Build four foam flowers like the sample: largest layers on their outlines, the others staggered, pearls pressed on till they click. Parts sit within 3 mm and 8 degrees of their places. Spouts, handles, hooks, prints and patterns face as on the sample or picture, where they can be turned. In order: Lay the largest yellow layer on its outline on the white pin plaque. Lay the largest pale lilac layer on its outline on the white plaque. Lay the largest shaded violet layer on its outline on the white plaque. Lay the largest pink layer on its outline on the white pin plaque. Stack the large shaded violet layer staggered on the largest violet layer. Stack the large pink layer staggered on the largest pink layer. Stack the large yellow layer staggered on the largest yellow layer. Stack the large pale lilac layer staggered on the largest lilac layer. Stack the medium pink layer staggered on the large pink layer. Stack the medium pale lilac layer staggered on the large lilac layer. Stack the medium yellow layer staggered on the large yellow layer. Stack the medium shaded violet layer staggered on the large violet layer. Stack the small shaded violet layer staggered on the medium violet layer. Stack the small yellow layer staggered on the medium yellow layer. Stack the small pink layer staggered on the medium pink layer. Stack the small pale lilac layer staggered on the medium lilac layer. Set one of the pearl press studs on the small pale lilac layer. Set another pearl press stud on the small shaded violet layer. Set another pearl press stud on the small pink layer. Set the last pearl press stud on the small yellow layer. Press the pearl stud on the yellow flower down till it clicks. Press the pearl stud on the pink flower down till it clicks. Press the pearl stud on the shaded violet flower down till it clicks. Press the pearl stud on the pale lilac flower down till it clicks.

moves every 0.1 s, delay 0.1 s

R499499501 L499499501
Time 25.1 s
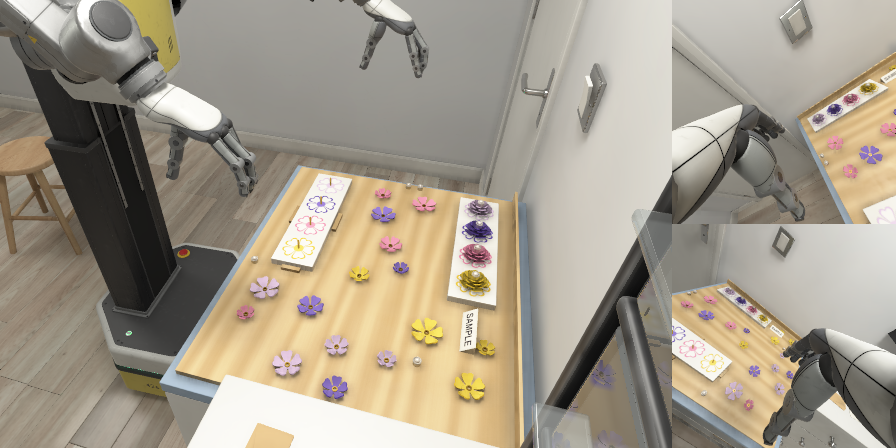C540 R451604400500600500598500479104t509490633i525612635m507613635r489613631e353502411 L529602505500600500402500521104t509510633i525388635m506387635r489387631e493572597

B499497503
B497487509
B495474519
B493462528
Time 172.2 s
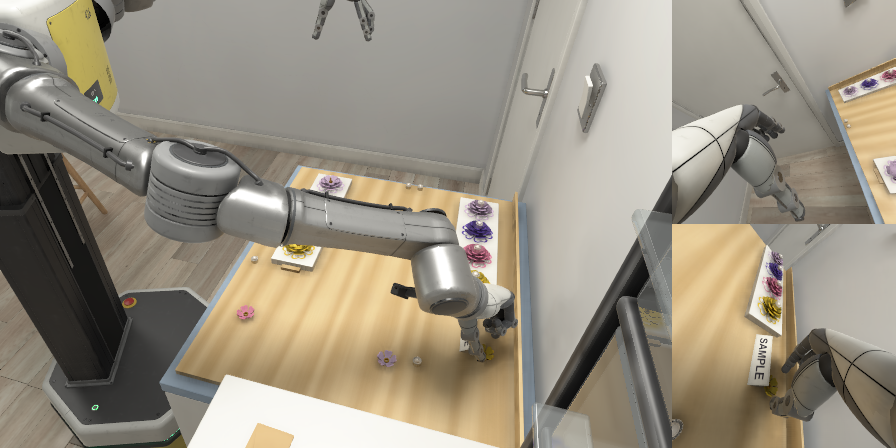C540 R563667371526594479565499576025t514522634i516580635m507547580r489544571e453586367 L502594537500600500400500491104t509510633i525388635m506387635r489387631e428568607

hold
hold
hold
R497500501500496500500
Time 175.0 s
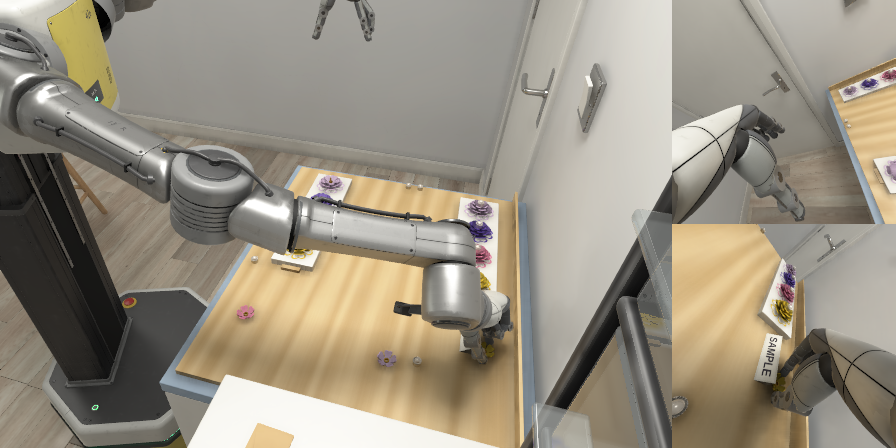C540 R563669371529594483553499585014t515529634i517572636m507547577r489544568e456593374 L502595537500600500400500491104t509510633i525388635m506387635r489387631e428568607

R479470515e481466463
R470477520e479464465
R466485525e481467473
R463493529e484469480 Le502502497
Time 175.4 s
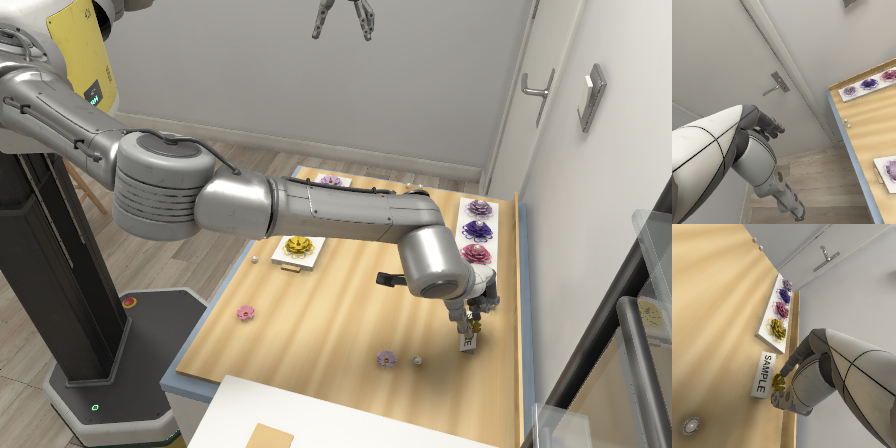C540 R553659379530594482553499585014t515529634i517572636m507547577r489544568e446575356 L502594536500600500400500491104t509510633i525388635m506387635r489387631e428568607

R462497530e488469488
R464499527500500500500
R468498523e495474498
R469499522e490496490
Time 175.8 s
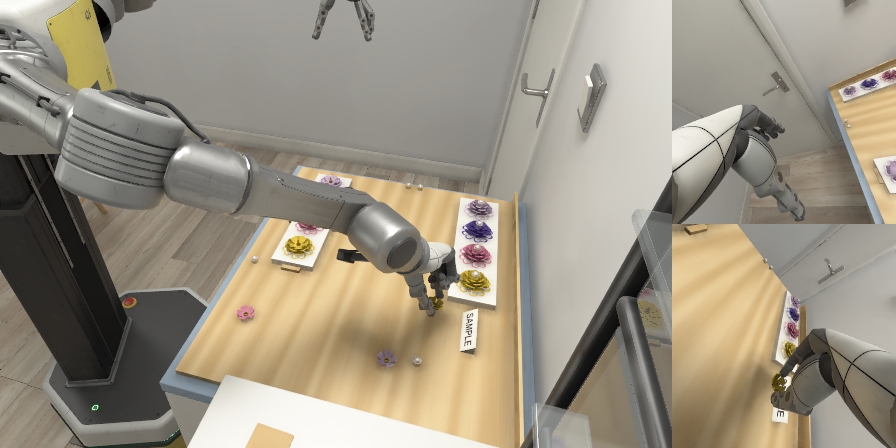C540 R540658388530594482553499585014t515529634i517572636m507547577r489544568e443564353 L502594537500600500400500491104t509510633i525388635m506387635r489387631e428569606

R463502527501500501500e481519479
R457503531e474528474
R454500532
R454499533
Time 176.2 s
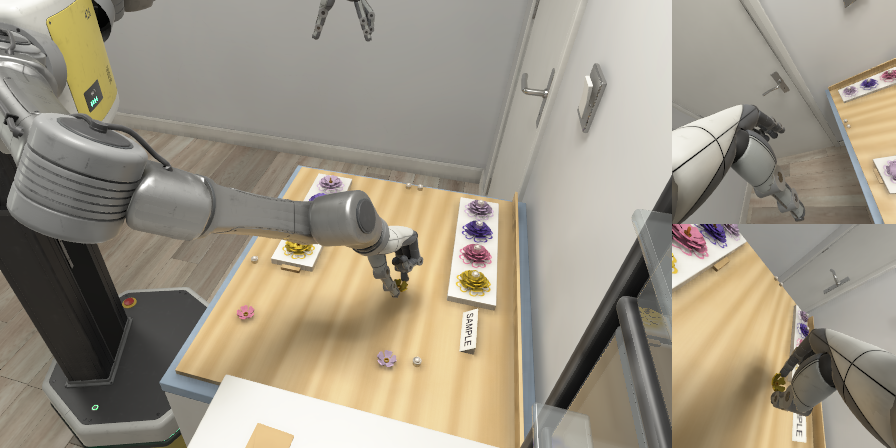C540 R523659401529594482553499585014t515529634i517572636m507547577r489544568e432570343 L502594536500600500400500491104t509510633i525388635m506387635r489387631e428569606

R455498534
R455499534
R455500534
R454500533
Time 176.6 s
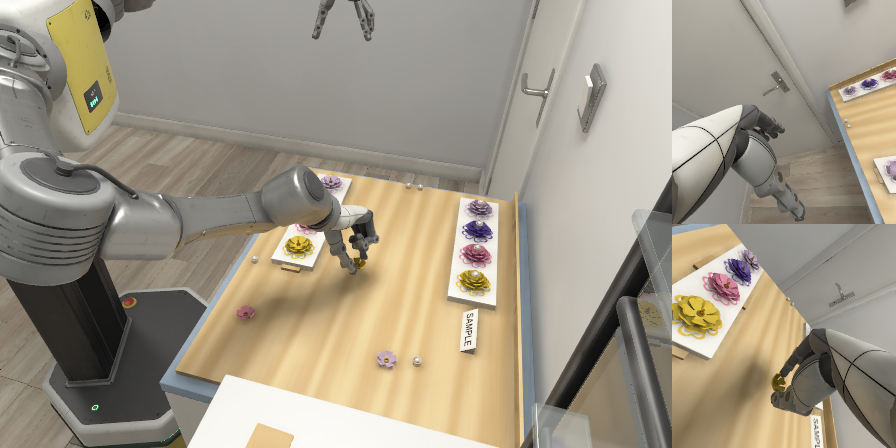C540 R507658413529594482553499585014t515529634i517572636m507547577r489544568e427575339 L502594537500600500400500491104t509510633i525388635m506387635r489387631e428569606

R456500532500500500500
R459500530
R463500528
R465501526
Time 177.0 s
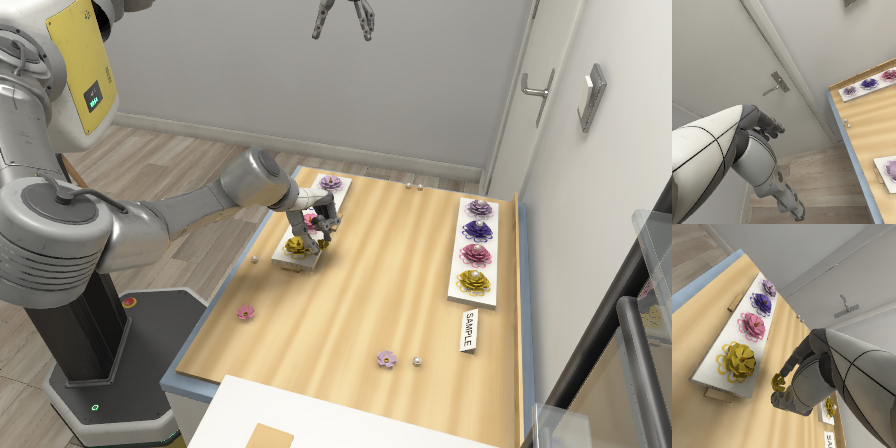C540 R488658427530594482553499585014t515529634i517572636m507547577r489544568e425583338 L502594537500600500400500491104t509510633i525388635m506387635r489387631e428569606

R472502521
R480504514
R489503507
hold
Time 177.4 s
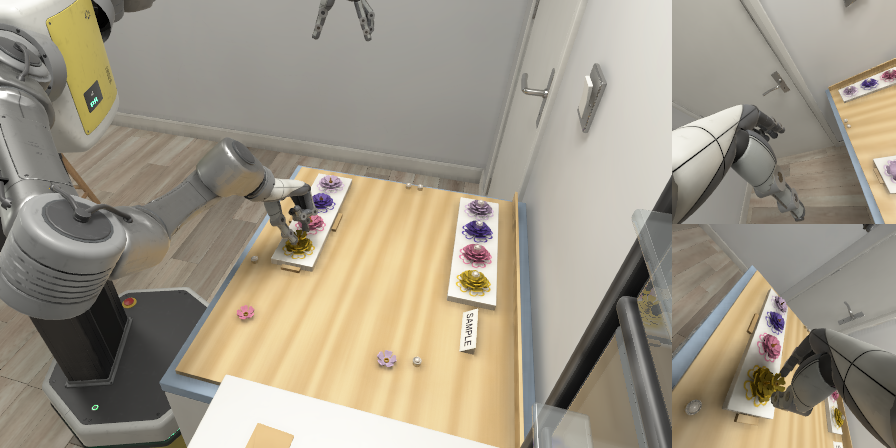C540 R479660433530594482553499585014t515529634i517572636m507547577r489544568e426589339 L502594537500600500400500491104t509510633i525388635m506387635r489387631e428569606

R499500501
hold
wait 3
R500500499
hold
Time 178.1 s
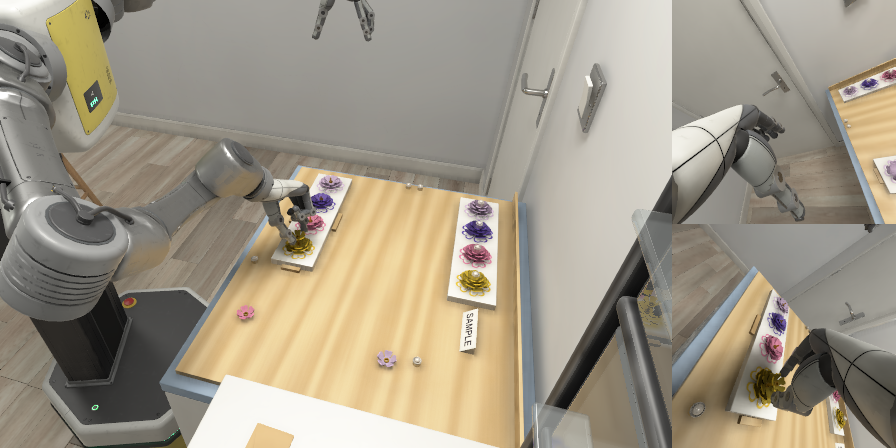C540 R479660433529594483553499585014t515529634i517572636m507547577r489544568e426589339 L502594537500600500400500491104t509510633i525388635m506387635r489387631e428569606

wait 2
R499500501500501500500
R498502501e503500502
R498504501
R499506500t501502499m500500499
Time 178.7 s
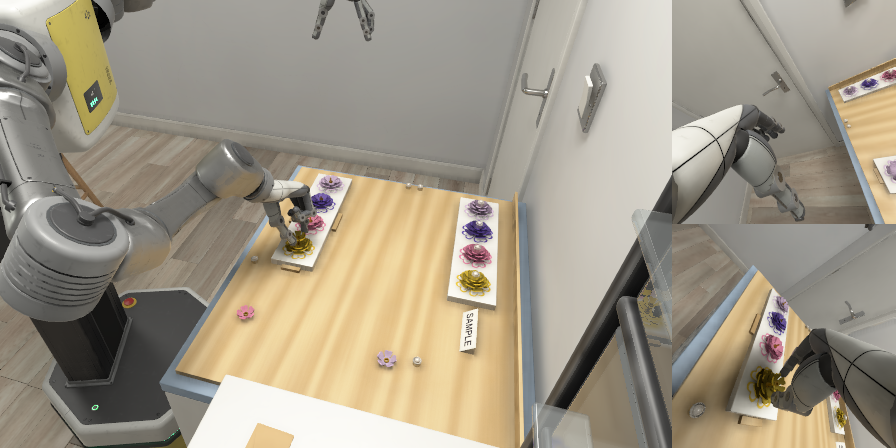C540 R479661433529594482554499584014t515529634i517572636m507547577r489544568e426589340 L502594537500600500400500491104t509510633i525388635m506387635r489387631e428568606

R499505500t500501500i500499500m500500499
R499502500t500499500i500501500m500500501
Rm500500501
Rt500499500i500501500
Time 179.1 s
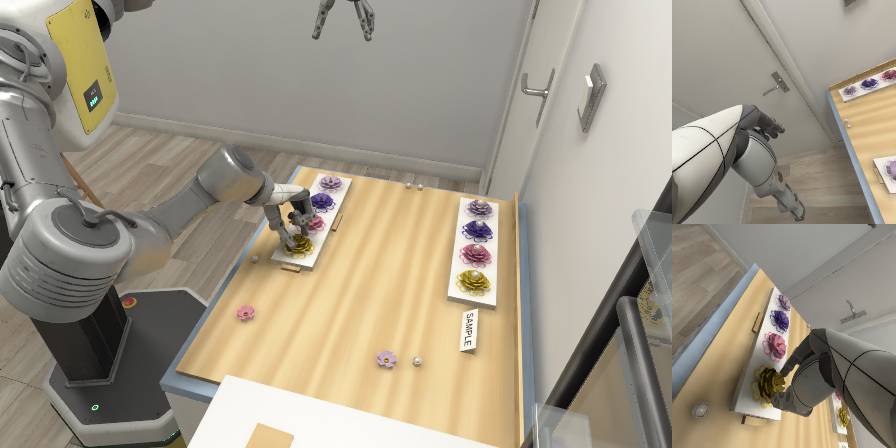C540 R479663433529594482554499584015t515528634i517572636m507547577r489544568e426590340 L502594537500600500400500491104t509510633i525388635m506387635r489387631e428568606

Rt500499500i500501500
Rt500497500i500503500
Rt499494500i500506500m500500501r500500501
Rt499494500i500507500r500500502
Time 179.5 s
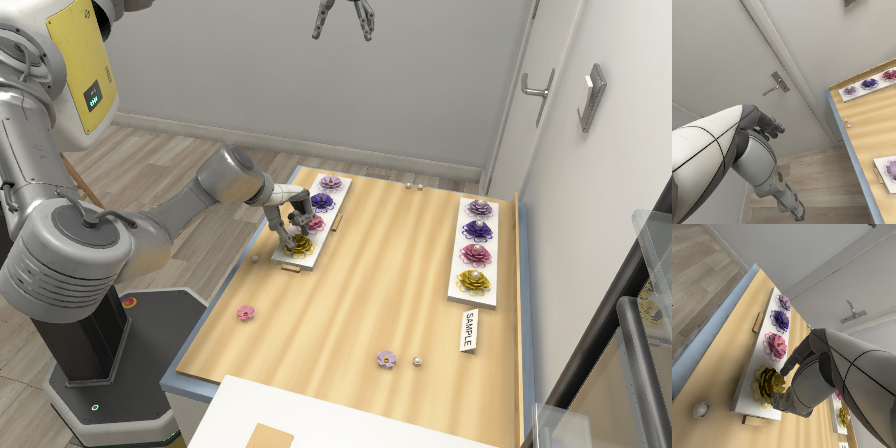C540 R479663433529594482554499584018t515527634i517574636m507547578r489544568e426590340 L502594537500600500400500491104t509510633i525388635m506387635r489387631e428568606

Rm500500502r500500502
Rr500500502
hold
R499496500
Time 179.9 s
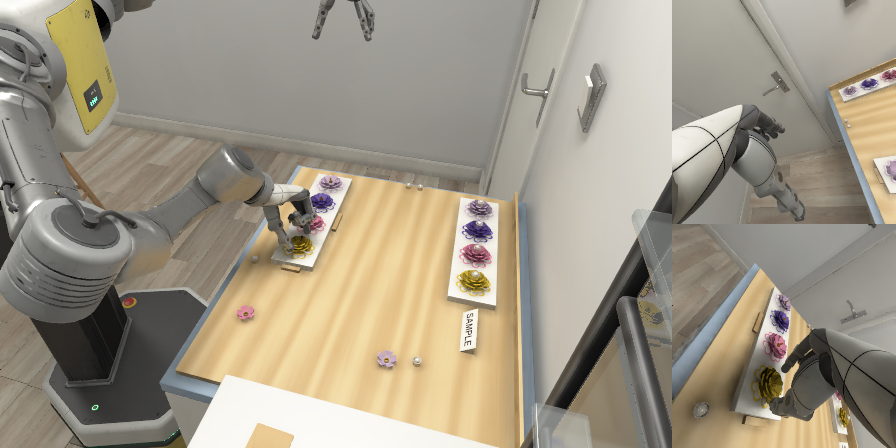C540 R479663433529594482554499584027t514521634i517581636m507547580r489543571e426590340 L502594537500600500400500491104t509510633i525388635m506387635r489387631e428568606

R499488500
R499478501
R499471501
R499471501
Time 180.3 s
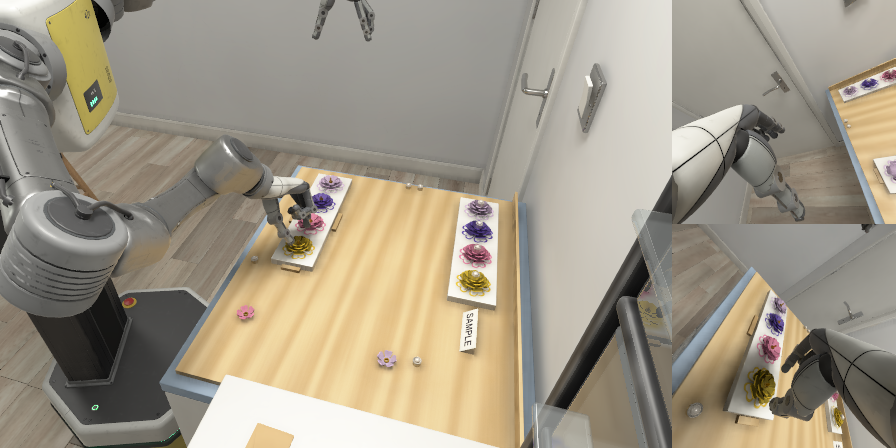C540 R479655433529594482554499584027t514521634i517581636m507547580r489543571e426585339 L502594537500600500400500491104t509510633i525388635m506387635r489387631e428568606

R500475500
R499483500
hold
R499498500
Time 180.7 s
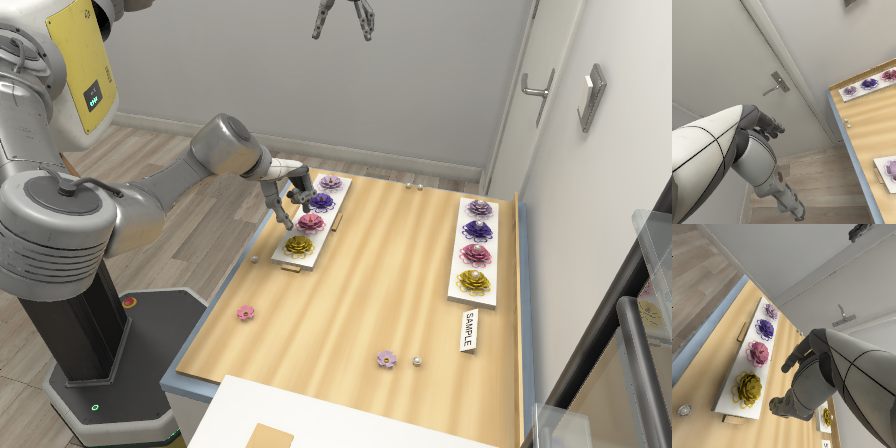C540 R479648433529594482554499584027t514521634i517581636m507547580r489543571e426580339 L502594537500600500400500491104t509510633i525388635m506387635r489387631e428568606

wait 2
Rt500499500i500501500m500500501
Rt499494501i501508501m499500511
Rt497483501i504519501m498510532
Rt496475499i505523500m499540549
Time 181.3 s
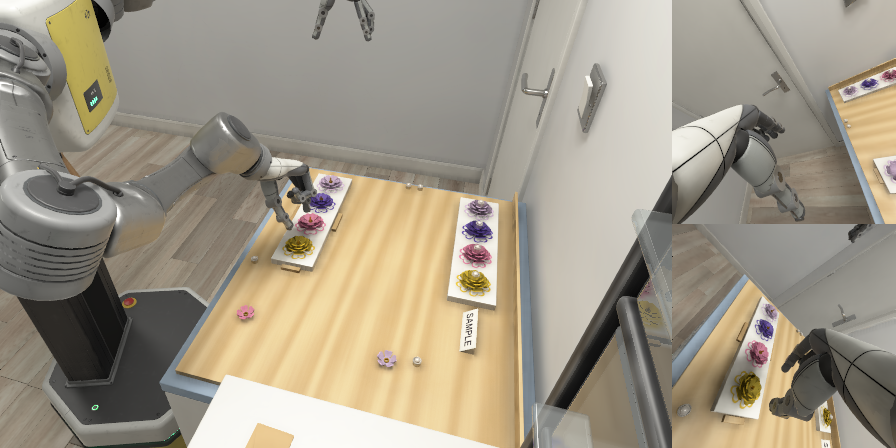C540 R479648433529594482554499584034t513517635i517587637m506546588r489543571e426580339 L502594537500600500400500491104t509510633i525388635m506387635r489387631e428568606

Rt496477498i506519499m500556541
Rt498486498i505512498m502546520
Rt499494499m501529503
Rm501513499
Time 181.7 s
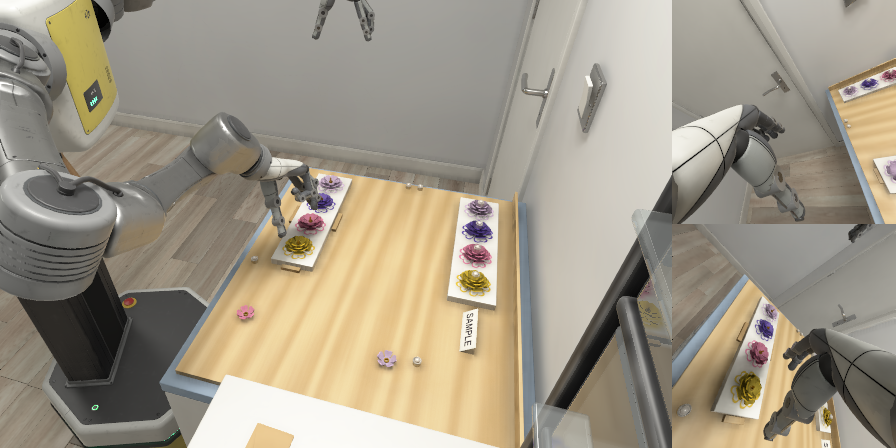C540 R479648433529594482554499584097t509492633i524610636m506600636r489543571e426580339 L502594537500600500400500491104t509510633i525388635m506387635r489387631e428568606

hold
hold
R498501496499500501500
R497504489497499503500
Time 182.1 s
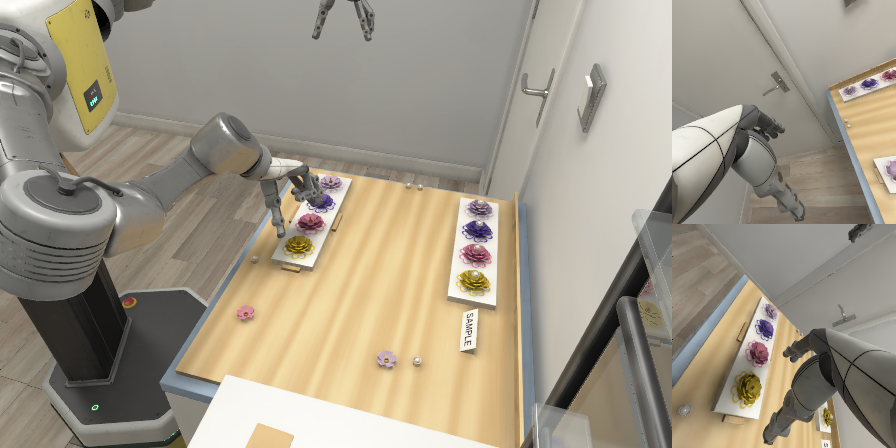C540 R479648433529594482554499584104t509490633i525612635m507612635r489543571e426580338 L502594537500600500400500491104t509510633i525388635m506387635r489387631e428568606

R496508481495497505500e493492495
R494510474494496508500e488493492
R491512467494495511500e484491490
R488512463495494512500e482487490 Le501502499
